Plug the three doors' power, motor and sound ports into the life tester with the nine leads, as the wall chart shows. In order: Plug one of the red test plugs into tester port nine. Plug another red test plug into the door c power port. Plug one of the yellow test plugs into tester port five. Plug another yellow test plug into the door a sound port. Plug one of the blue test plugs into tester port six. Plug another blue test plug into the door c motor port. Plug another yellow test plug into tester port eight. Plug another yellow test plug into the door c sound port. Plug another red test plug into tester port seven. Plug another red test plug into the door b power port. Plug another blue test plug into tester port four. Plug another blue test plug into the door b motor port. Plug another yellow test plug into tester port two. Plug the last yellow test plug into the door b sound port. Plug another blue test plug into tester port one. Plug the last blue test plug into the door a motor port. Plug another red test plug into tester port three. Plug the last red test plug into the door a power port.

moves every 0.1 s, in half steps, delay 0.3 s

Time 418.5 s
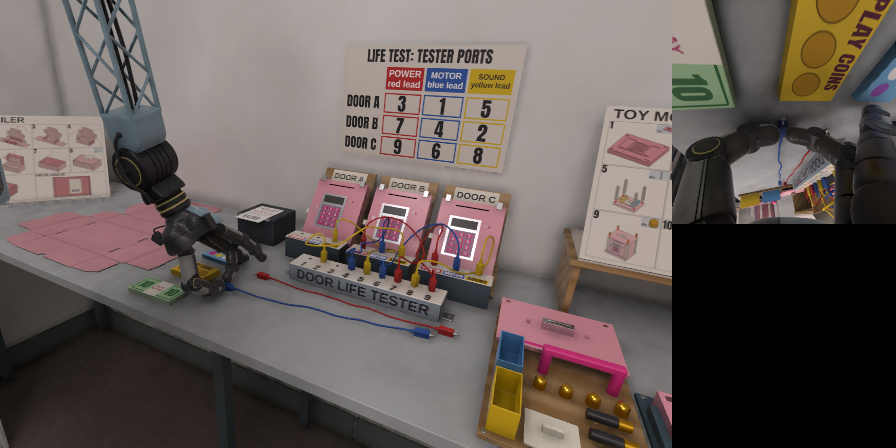C520 R449598423546589504532479592006t500483657i530607671m500512659r470598675e411426386

Ri500512491m500506501r500520488
Rt500498501i500509492r500515489
R499498498i500506494r500509493
R500490497i500505496m500501500
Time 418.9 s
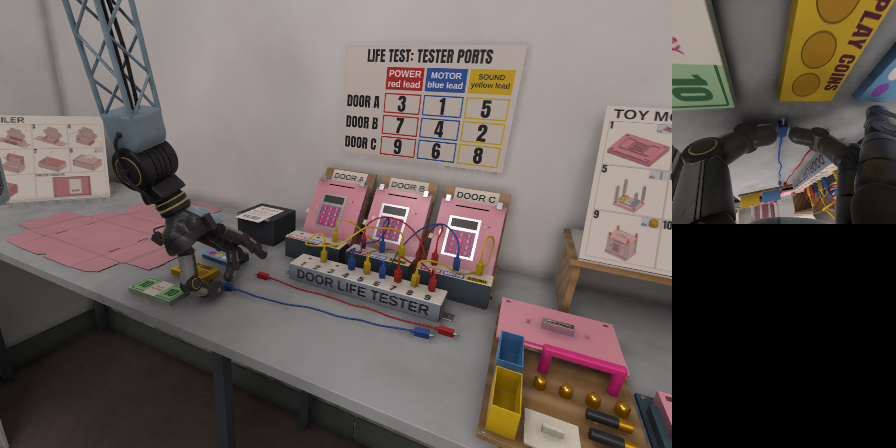C520 R449598423546589504532479592017t500478657i530616665m500518659r470611667e411426386

R499480496500500503500i500503497r500503498
R500472493502498509500i500503497
R502472493504496515500i500505496
R505480494507496522500
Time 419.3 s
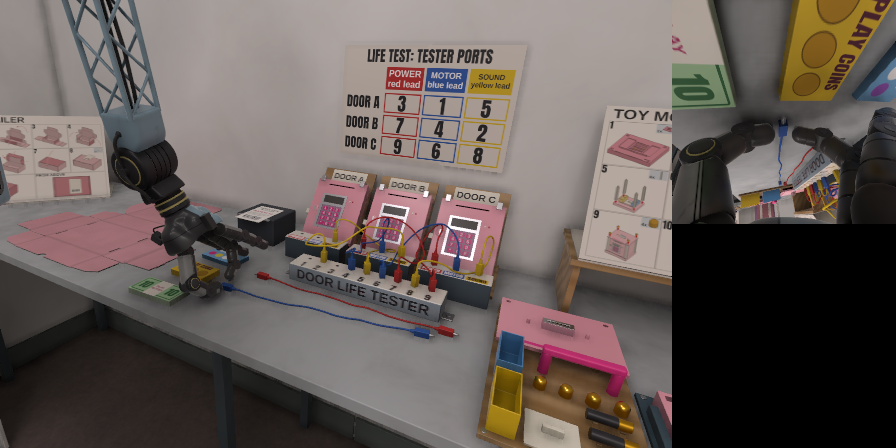C520 R449597423546589504532479592020t500477658i530620661m500520660r470623658e412423385

R509490496509494531500i500503497
R512494496509492536500i500504496e583472474
R510498497509492536500i500505496e592480475
R505498496509494531500i500505496e595488476
